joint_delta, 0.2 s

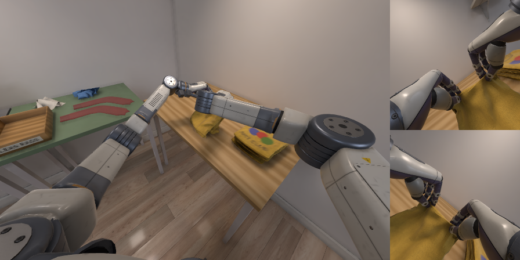R joints 93 -2 -92 71 27 -89 95, 705 70 125, 48 -10 -87, 82 -30 49, 1, tips 15 39 125, 20 55 127, 4 55 126, -12 46 121, -28 49 109. L joints 68 26 -37 54 101 -56 -48, 768 143 125, 29 -53 -80, -52 62 -59, 0, tips 16 -39 125, 23 -52 126, 4 -53 126, -13 -47 122, -27 -49 109. Torso joints 532. Base. Head 17 40. Camera 131 25 454, 73 23 -64, 30 -96 0

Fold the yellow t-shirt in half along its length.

R497513496496489521495499t502524490i500483494m501493496r501499500l500501500 L501478507477499521480500t502476490i496514495m500507496r500499499l500500500 B500500500 E499500
